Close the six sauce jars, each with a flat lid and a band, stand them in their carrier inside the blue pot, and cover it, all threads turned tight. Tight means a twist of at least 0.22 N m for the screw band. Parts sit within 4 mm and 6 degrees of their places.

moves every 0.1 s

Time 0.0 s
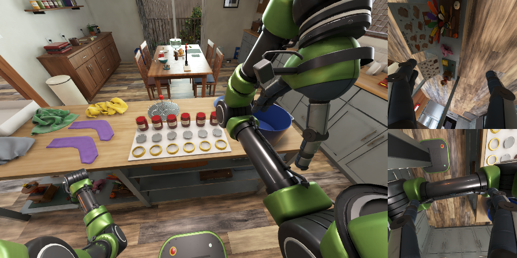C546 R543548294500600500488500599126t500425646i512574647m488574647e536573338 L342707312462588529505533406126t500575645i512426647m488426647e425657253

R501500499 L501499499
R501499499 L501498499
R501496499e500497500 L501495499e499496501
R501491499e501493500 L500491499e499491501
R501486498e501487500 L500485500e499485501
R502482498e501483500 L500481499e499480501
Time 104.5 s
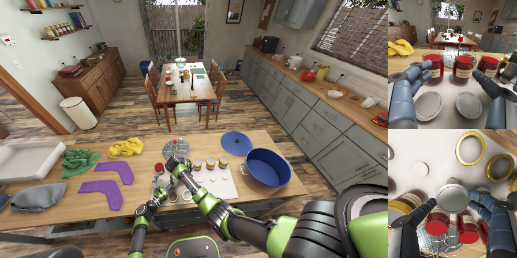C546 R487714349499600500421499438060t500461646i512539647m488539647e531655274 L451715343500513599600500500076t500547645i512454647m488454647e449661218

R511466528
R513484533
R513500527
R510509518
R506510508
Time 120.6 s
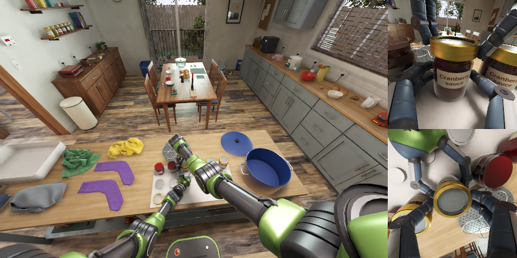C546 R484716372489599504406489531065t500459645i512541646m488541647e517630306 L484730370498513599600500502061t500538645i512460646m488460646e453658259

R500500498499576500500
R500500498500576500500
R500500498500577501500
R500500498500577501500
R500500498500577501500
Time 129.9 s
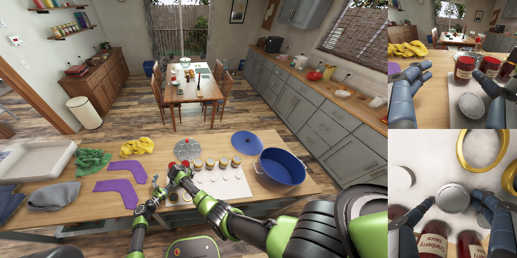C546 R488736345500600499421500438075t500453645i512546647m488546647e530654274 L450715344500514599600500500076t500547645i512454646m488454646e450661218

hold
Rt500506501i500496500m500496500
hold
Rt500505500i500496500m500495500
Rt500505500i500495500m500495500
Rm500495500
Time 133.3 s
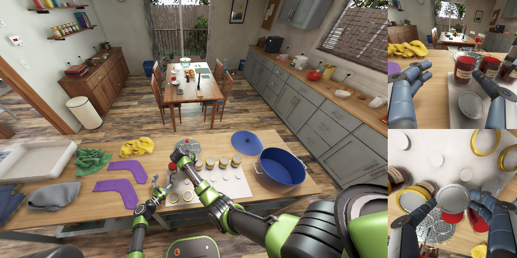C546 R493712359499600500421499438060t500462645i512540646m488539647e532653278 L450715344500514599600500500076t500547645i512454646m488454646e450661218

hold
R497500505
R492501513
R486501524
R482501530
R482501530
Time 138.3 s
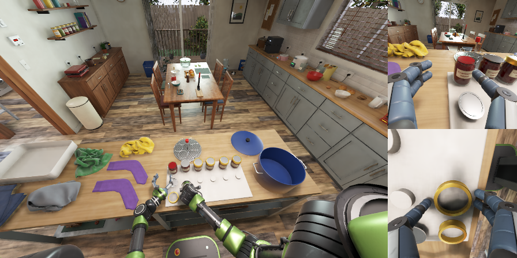C546 R491737322499600500521500402081t500450645i512549647m488548647e556662247 L450715344500514599600500500076t500547645i512454646m488454646e450661218

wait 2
Rt500506500i500495500m500496500
hold
Ri500495500m500496500
Rt500505500i500495500m500496500
Rt500505500i500495500m500495500
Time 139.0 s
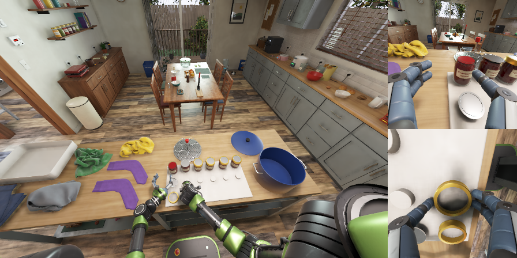C546 R491737322499600500521500402070t500456645i512544647m488544647e556662247 L450715344500514599600500500076t500547645i512454646m488454646e450661218

hold
Rt500505500i500496500
Rt500516498i500487499m500489499
Rt500527494i500479497m500481497
Rt500525494m500481497
R500494499t500522495
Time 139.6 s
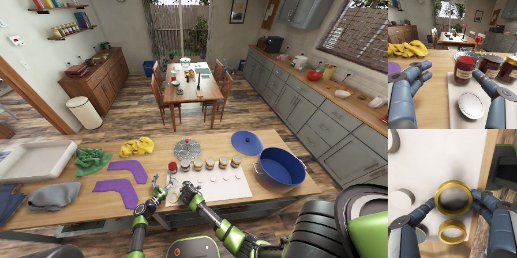C546 R491737322499600500521500402064t500461645i512542647m488541647e556662247 L450715344500514599600500500076t500547645i512454646m488454646e450661218

R500485500t500518497i500483498m500485498
R500471503t500514498i500486498m500488498
R499456510t500512499i500488499m500489499
R498443518t500511499m500490499
R497434527
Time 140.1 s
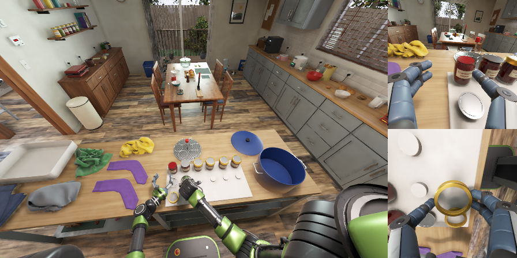C546 R490722326499600500521500402065t500460645i512542647m488541647e555662247 L450715344500514599600500500076t500547645i512454646m488454646e449661219

R496436539
R494448553t500512499
R493465566500499499500
R492481575
R492492577
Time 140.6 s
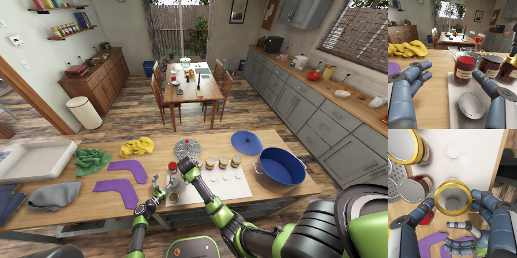C546 R488706347500600499522500402065t500460645i512542647m488541647e544660262 L450715344500514599600500500076t500547645i512454646m488454646e450661219

R493499573
R495504561
R499509544
R500510526
R500509512
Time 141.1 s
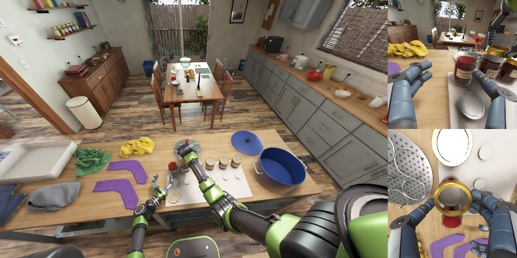C546 R486708370500600499522499402065t500460645i512542647m488541647e535653279 L450715343500514599600500500076t500547645i512454646m488454646e450661218

R498506504
R498504500
R498502499501500500500
hold
hold
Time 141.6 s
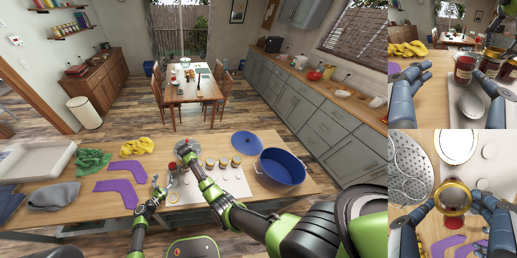C546 R485710371500600500522500402065t500460645i512542647m488541647e534653281 L450715344500514599600500500076t500547645i512454646m488454646e450661218

hold
R501502499 L511502501
R501504499 L524506502500499500500
R501507499 L543512505501498500500
R501508499 L558516507501497500500
R501508499 L570520509501496500500
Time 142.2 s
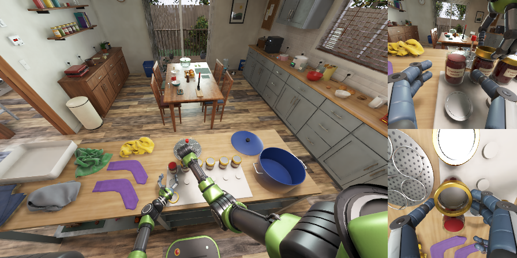C546 R485712372500600500522500402065t500460645i512542647m488541647e534653281 L461718346498513599600500502076t500547645i512454646m488454646e446661220

R501508499 L575523510500496500500
R501507499 L569525521499494500500
R501506499500501500500 L557525532499493500500
R501504499500506500500 L535520544499492500500
R501502499500513500500 L514514548499493500500
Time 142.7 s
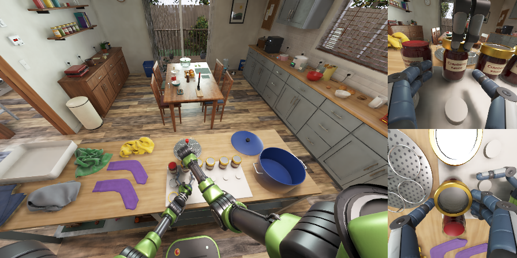C546 R485714371500600500521500402065t500460645i512542647m488541647e534653281 L485727354491512599600500509076t500547645i512454646m488454646e450661242

R501502499500522500500 L500507544499495500500
R501502499500531500500 L494503535499496500500
R501502499500540500500 L495500521
R501502498500545500500 L497499510
R501502499501544500500
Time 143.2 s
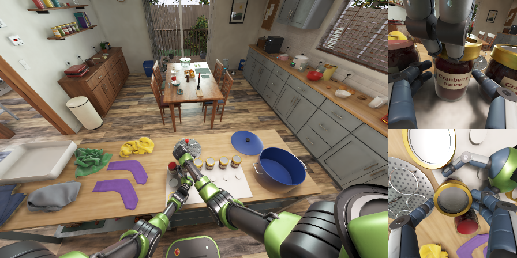C546 R485715371500600500478500402064t500459645i512542646m488541647e530651283 L485730369484513598599500516076t500547645i512454646m488454646e456658258

R501501499501539500500
R501501499500530499500
R501501499500521499500
R500501499500512500500
R501501499500506500500
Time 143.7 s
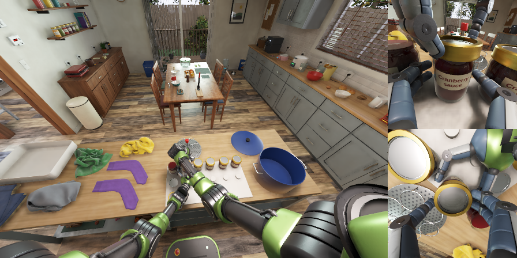C546 R485715372500600500441500419064t500459645i512542646m488541647e525647288 L485730370484513598599500516076t500547645i512454646m488454646e456658258

hold
hold
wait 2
R500501499500499500500t500509499i500491499m500493499 Lt500496500i500505500m500505500
R500501499500498500500t500503500i500497500m500498500 Lt500488500i500512500m500513500
R500501499500497500500t500499500i500501500m500501500 Lt500488500i500512500
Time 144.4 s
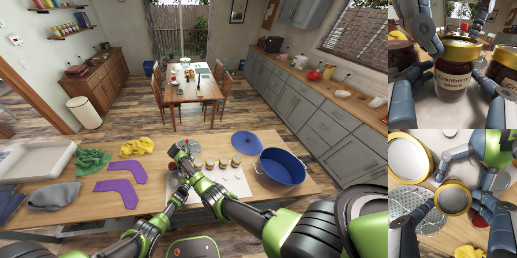C546 R485715372500600500440500420065t500459645i512542646m488541646e525646288 L485730369484513598599500516072t500545645i512456646m488456646e456658258

R501501499500495500500t500498500i500502500m500502500 Lt500496500i500507500m500507500
R501501499500490500500t500497500i500503500m500503500 Lt500490499i500507500m500507500
R501500499499484501500t500496500i500504500m500504500 Lt500478496i500515498m500515498
R501500499497475502500 Lt500468492i500522496m500522496
R501500499496467502500t500497500i500501500 L500499499
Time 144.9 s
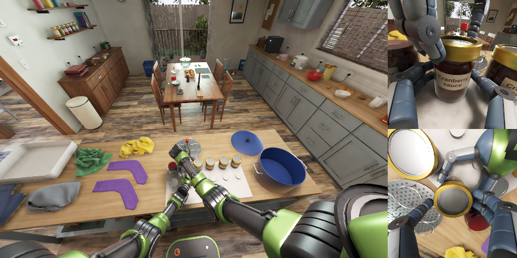C546 R485715371499600498455498411074t500454645i512546646m488545646e527648286 L485730369484513598599500516063t500541645i512461647m488460647e456658258

R500499499495458502500 Lt500469492i500525495m500525495
R500500499494452501500
R500499500495454501500
R500499501496459500500
R501499500497469500500
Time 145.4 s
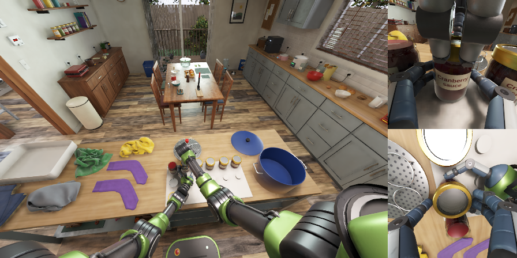C546 R485715371502600490514490401076t500453645i512546646m488546646e531650286 L485730369484513598599500516062t500540645i512461647m488460646e456658258

R500499500498478500500
R500499499498487500500
R500499499499494500500
hold
hold
